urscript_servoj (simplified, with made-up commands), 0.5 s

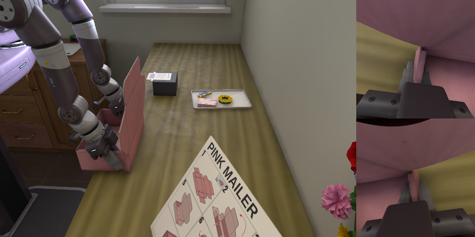R joints -3 67 -3 110 -2 -19 6, 522 -166 815, 43 3 -90, 0 -100 -4, 18. L joints -18 58 19 92 31 -15 -14, 518 70 803, 42 0 -91, -1 -100 -1, 13. Torso joints 757. Base. Camera 747 -734 1383, -5 82 -57, 100 6 -1
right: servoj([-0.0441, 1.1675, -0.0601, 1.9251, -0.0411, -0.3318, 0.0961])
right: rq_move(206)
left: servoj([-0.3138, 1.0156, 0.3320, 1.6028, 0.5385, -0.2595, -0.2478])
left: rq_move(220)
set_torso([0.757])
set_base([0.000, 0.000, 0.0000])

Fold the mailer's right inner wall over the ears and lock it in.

right: servoj([-0.0840, 1.1750, -0.0643, 1.9195, 0.2215, -0.3312, -0.1409])
right: rq_move(178)
left: servoj([-0.3141, 1.0360, 0.3348, 1.5971, 0.5533, -0.2878, -0.2621])
left: rq_move(245)
